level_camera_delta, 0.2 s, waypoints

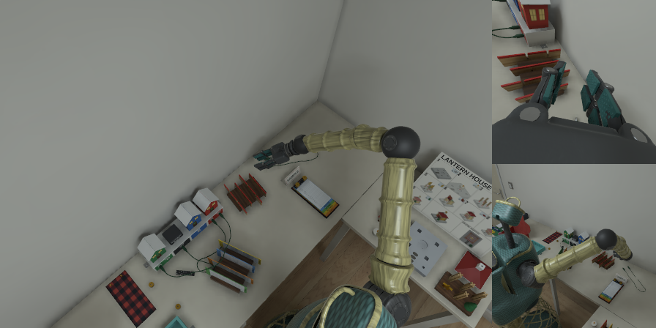R 64 1412 830, -81 59 -4, -5 0 100, 40. Camera 1568, 0 87 50, 100 0 0

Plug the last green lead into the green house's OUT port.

R540518549499492503500
